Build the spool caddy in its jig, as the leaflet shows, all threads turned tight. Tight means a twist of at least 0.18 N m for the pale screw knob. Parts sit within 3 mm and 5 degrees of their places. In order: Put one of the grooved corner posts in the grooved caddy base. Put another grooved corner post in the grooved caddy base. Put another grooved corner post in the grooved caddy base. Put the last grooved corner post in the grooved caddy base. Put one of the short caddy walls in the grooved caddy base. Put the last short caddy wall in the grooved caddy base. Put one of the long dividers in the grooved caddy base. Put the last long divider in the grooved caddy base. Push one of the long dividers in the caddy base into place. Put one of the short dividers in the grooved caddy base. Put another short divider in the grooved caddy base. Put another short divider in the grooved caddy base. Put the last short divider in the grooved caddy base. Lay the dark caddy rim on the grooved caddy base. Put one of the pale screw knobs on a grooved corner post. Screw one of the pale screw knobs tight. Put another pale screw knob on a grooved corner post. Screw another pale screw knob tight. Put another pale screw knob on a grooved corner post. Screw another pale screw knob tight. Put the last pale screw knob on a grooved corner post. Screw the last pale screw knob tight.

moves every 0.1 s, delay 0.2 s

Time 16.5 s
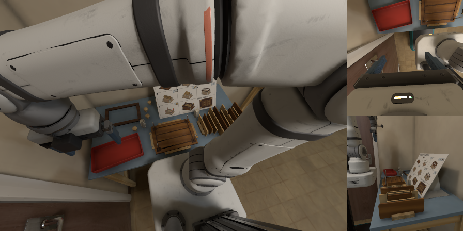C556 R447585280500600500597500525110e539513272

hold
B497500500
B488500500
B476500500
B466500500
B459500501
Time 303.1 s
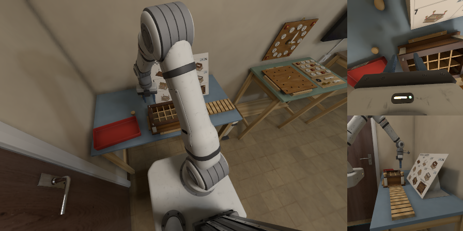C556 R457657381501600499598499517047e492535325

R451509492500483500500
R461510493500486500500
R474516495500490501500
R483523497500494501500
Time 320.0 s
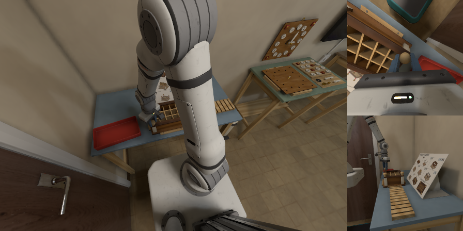C556 R470659342500600499442499419033e501521305

R500500499500444501500
R500500499500442501500
R500500500500441500500
R501500500500441500500
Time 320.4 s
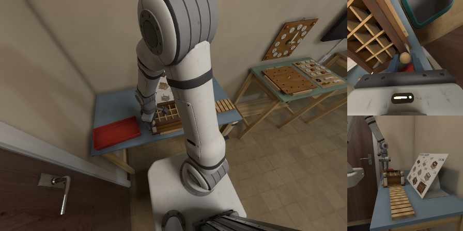C556 R470659342500600499499499400036e502521305

R500500500500441500500
R500500500500442501500
R500500500500441501500
R500500500500441500500
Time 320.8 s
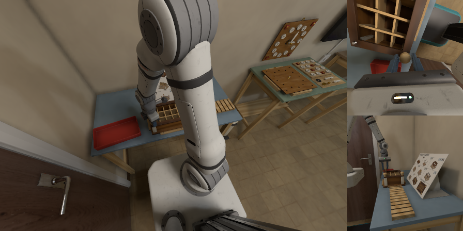C556 R470659342500600499573499431036e501521305

R500499500500441500500
R500499500500442500500
R500500500500442500500
R501500500500441500500
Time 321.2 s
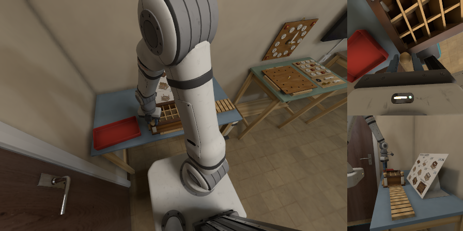C556 R470659342500600499599500516036e502521305

R500500500500441500500
R500500500500441500500
R500500500500441500500
R500500500500441500500
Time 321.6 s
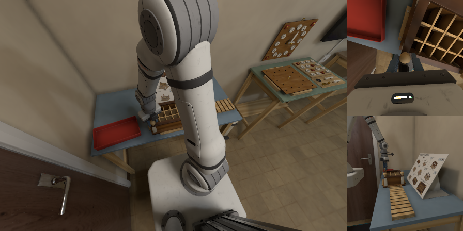C556 R470659342500600499564500577036e501521305

R500499500500442501500
R500500500500442501500
R500500500500441500500
R500500500500441500500
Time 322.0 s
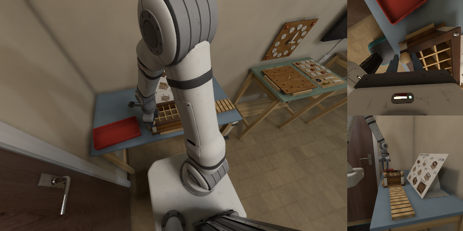C556 R470659342500600499488501599036e502521305

R500499500500441500500
R501500500500441500500
R500500500500441500500
R500500499500442500500
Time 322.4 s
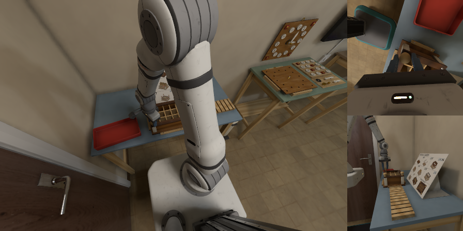C556 R470659342500600499419501559036e501521305

R500500500500442501500
R500500500500445501488
R500500500500462500500
R500499500500485500500
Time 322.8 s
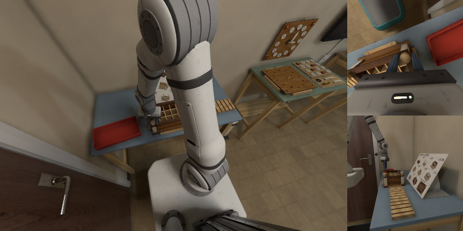C556 R470659342500600499404500473036e501521305

R500499500500518500500
R500499500500544500500
R500499500500557500500
R500499500500559500494
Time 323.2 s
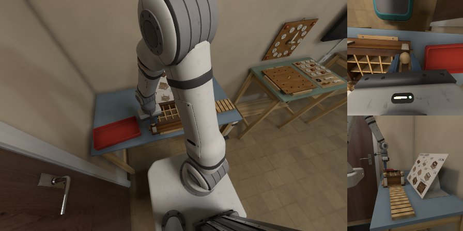C556 R470659342500600499401500486029e501521305

R500499500500559499500
R500499500500560499500
R500499500500560500500
R500499500500559500500
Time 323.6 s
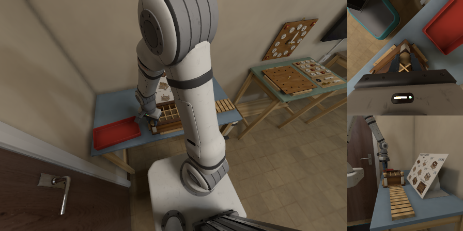C556 R470659342500600499416501555029e501521305

R500499500500559500500
R500499500500560499500
R500499500500560500500
R500499500500559500500
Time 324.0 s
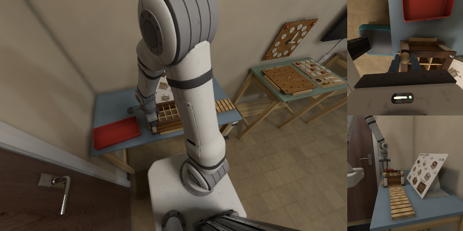C556 R470659342500600499484501599029e501521305

R500499500500559500500
R500499500500560500500
R500499500500560500500
R500499500500560500500
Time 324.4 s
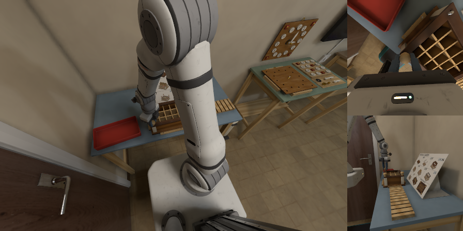C556 R470659342500600499570500572029e501521305

R500499500500559500500
R500499500500559500500
R500499500500559499500
R500499500500560499500
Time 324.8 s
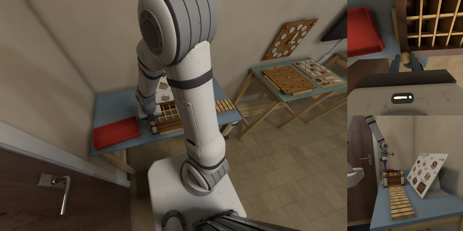C556 R470659342500600500600500508029e501521305

R500499500500560500500
R500499500500560500500
R500499500500559500500
R500499500500559500500
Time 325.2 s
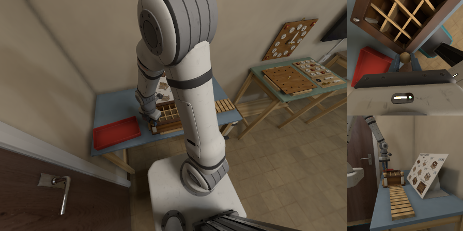C556 R470659342500600499573499432029e501521305

R500499500500560500500
R500499500500560500500
R500499500500560500500
R500499500500556499500
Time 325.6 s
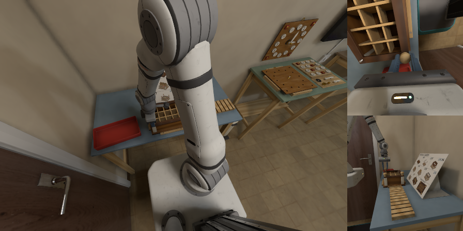C556 R470659342500600499499499400029e501521305

R500499500500536500500
R500499500500515500500
hold
hold
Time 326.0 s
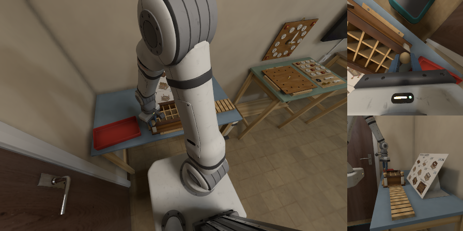C556 R470659342500600500440500420029e501521305

R500499500500498500510
R500499500500493500507
R500499500500474500500
R500499500500455500500
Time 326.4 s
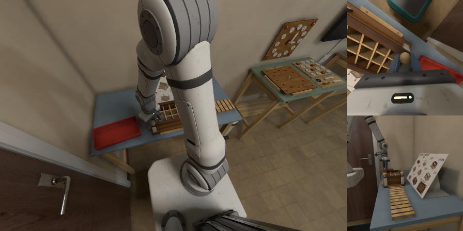C556 R470659342500600499442500418029e501521305

R500499499500444500500
R500500499500442500500
R501500500500441500500
R501500500500441500500
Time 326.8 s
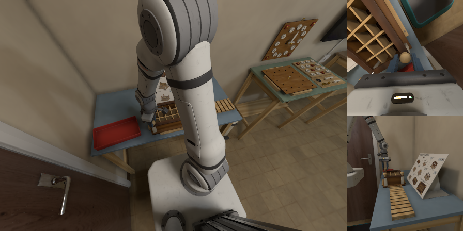C556 R470659342500600500498500400036e501521305

R500500500500441500500
R500500500500441500500
R500500500499441500500
R500499500499441500500
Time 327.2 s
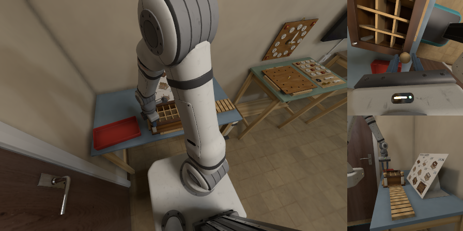C556 R470659342500600500579500438036e501521305

R500500500500441501500
R500500500500441501500
R500500500500441500500
R500499500500441500500
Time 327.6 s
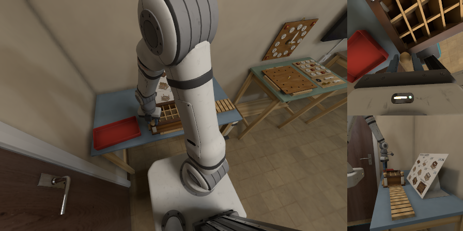C556 R470659342500600499599500516036e502521305

R500500500500441500500
R500500500500441500500
R500500500500441500500
R500500500500441500500
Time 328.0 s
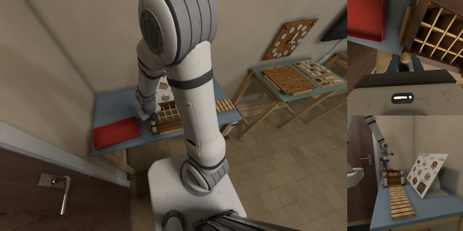C556 R470659342500600499564501577036e501521305

R501500499500441501500
R500500500500441501500
R500499500500442500500
R500499500500441500500
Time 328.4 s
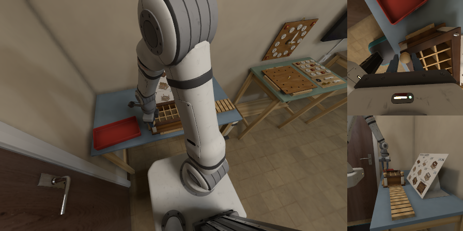C556 R470659342500600499487501599036e502521305

R500500500500441500500
R500500500500441501500
R500500500500441501500
R500500500500441501500
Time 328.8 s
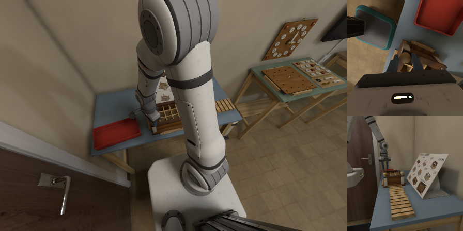C556 R470659342500600499413501550036e501521305

R500500500501441500500
R500500500501445500488
R500499500500463500500
R500499500500486500500
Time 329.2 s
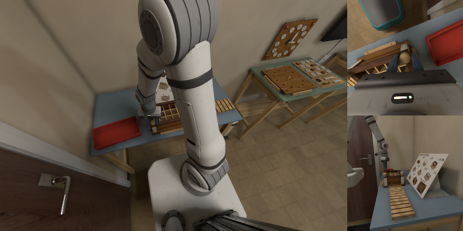C556 R470659342500600500404500472034e501521305

R500499500500518500500
R500499500500543500500
R500499500500557500494
R500499500500559500500
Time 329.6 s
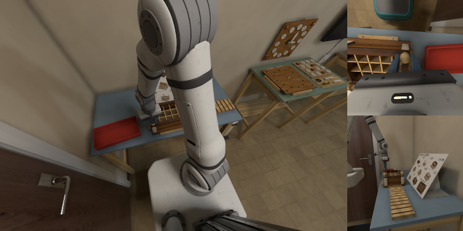C556 R470659342500600499401500485029e501521305

R500499500500559500500
R500499500500560500500
R500499500500560500500
R500499500500560500500
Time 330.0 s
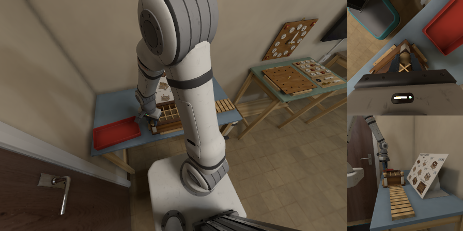C556 R470659342500600499416500554029e501521305

R500499500500559499500
R501499500500559499500
R501499500500559500500
R501499500500560500500
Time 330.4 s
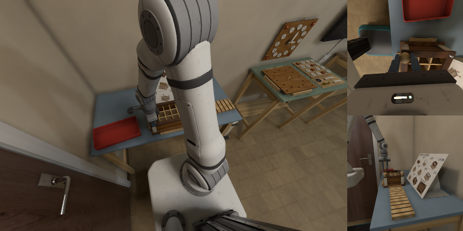C556 R470659342500600500493500600029e501521305

R501499500500560500500
R500499500500560500500
R500499500500560500500
R500499500500559500500
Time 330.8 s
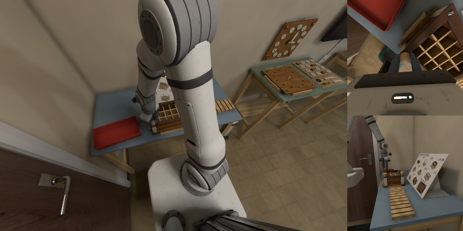C556 R470659342500600500561500579029e502521305

R500499500500559500500
R500499500500560500500
R500499500500560500500
R500499500500559500500
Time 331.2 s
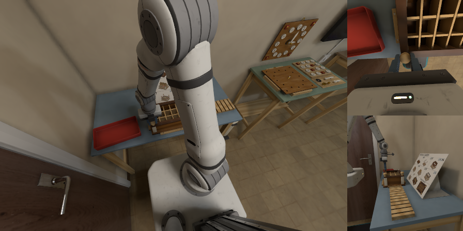C556 R470659342500600500600500498029e501521305

R500499500500559500500
R500499500500560500500
R500499500500560500500
R500499500499559500500
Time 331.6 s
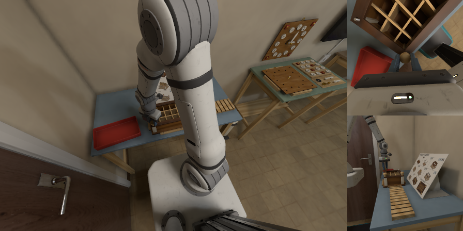C556 R470659342500600500574500432029e501521305

R500499500499559500500
R500499500500560500500
R500499500500560499500
R500499500500556499500
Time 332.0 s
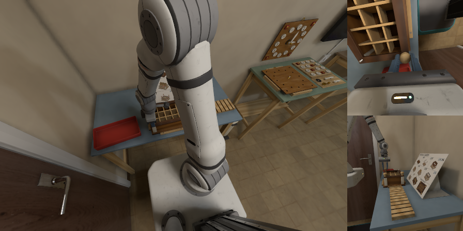C556 R470659342500600499500499400029e501521305

R500499500500536500500
R500499500500515500500
hold
hold
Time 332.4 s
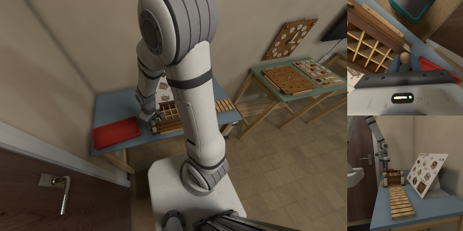C556 R470659342500600499441499419029e501521305

R500499500500498500510
R500499500500493500507
R500499500500475500500
R500499500500455501500
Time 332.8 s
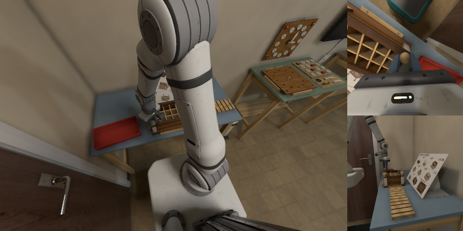C556 R470659342500600499442499419029e501521305

R500500500500444501500
R500500500500442501500
R500500499500441500500
R500500499500441500500
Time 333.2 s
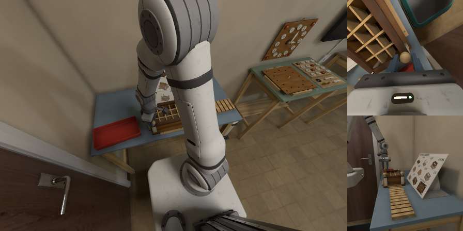C556 R470659342500600499509499400036e501521305

R500500500500441500500
R500500500500441501500
R500499500500441501500
R501499500500441500500
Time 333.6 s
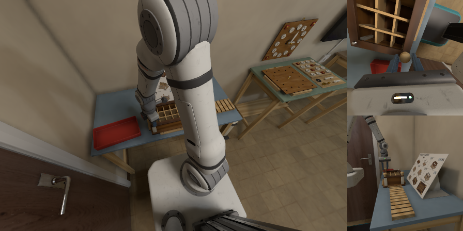C556 R470659342500600499572499431036e501521305

R500500500500441500500
R500500500500442500500
R500500500500442500500
R500500500500441500500
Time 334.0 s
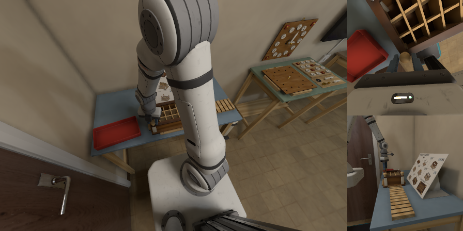C556 R470659342500600499599500516036e501521305

R500500500500441500500
R500500500500441500500
R500499500500441501500
R500500499499441501500
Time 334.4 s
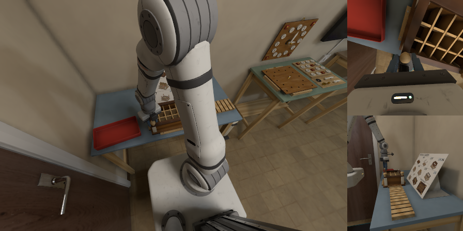C556 R470659342501600499564500577036e501521305

R500500500500442500500
R500500500500442500500
R500499500500441500500
R501500500500441500500
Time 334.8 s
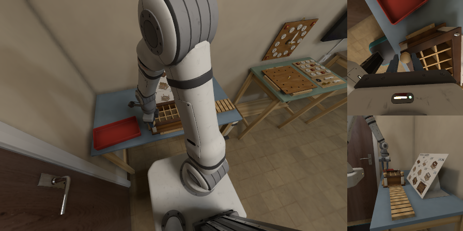C556 R470659342500600499488501599036e501521305

R500500500500441501500
R500500500500441501500
R500499500500441501500
R500500500500441500500
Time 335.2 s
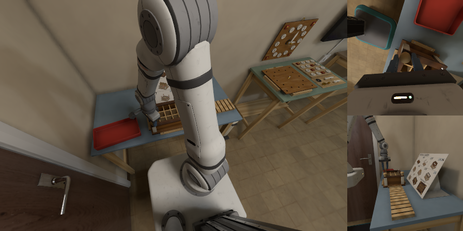C556 R470659342500600499419501559036e501521305

R500500500500442500500
R500500500500445500486
R500500500500462501500
R500500500500486500500
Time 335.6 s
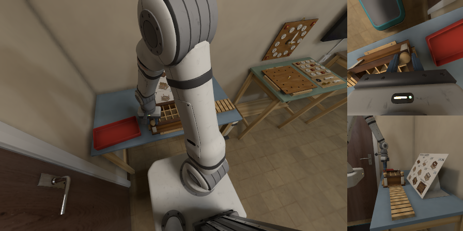C556 R470659342501600499402500481036e501521305

R500500500500518500500
R500500500500543500500
R500500500500556500500
R500500500500558500500
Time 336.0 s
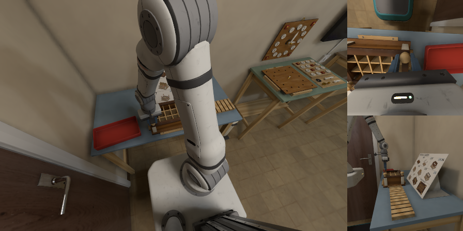C556 R470659342500600499401500485029e501521305

R500499500500558499490
R500499500500559499500
R500499500500559499500
R500499500500559500500
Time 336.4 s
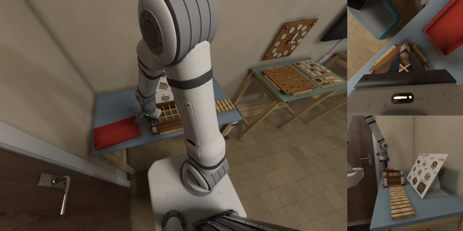C556 R470659342500600499415501553029e501521305

R500499500500559499500
R500499500500559499500
R500499500500558500500
R500499500500558500500
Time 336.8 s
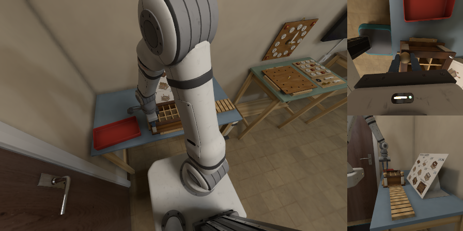C556 R470659342501600499481501598029e501521305

R500499500500559500500
R500499500500559500500
R500499500500559500500
R500499500500558499500
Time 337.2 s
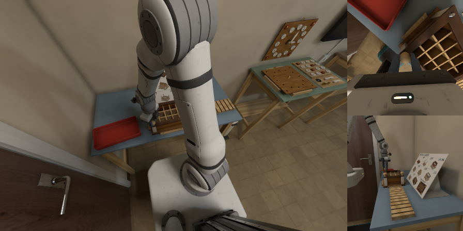C556 R470659342500600499567501574029e501521305

R500499500500558499500
R500499500500559499500
R500499500500559500500
R500499500500559500500
